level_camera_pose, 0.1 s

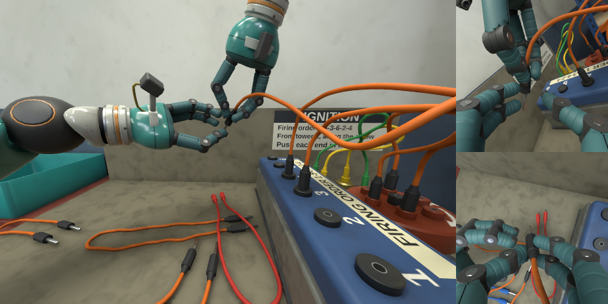R 10 -6 320, -28 90 32, 93 19 30, 3, tips 0 -13 144, 12 10 146, -12 4 146. L -24 20 312, 87 3 49, 36 65 -67, 25, tips 0 21 146, 12 -22 147, -12 -20 147. Base. Head -4 13. Camera 1072, 0 23 97, 100 0 0
R503498330472590532593519530003t500500500i500500500m500500500 L494505328587503549536565433025t500500500i500500500m500500500 B500500500 E500500

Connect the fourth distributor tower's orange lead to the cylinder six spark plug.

R505492333471590532594520528000t500515493i500485493m500490496 L483507325586517548527565429024i500503499
